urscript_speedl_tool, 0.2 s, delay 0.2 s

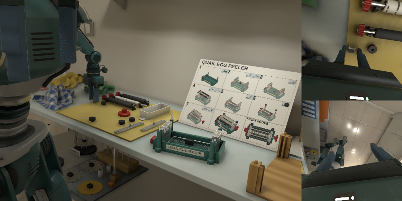R -123 61 358, 0 100 0, -16 0 -99, 110. L -267 424 1419, 0 100 1, 72 1 -70, 33. Base. Camera 1304, 1 28 96, 100 -4 0

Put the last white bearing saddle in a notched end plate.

speedl(in_tool([0.000, 0.000, 0.000, 0.00, 0.00, 0.00]), a=5) # right
rq_move(0) # right
speedl(in_tool([0.000, 0.000, 0.000, 0.00, 0.00, 0.00]), a=5) # left
rq_move(255) # left
set_base([0.000, 0.000, 0.00])
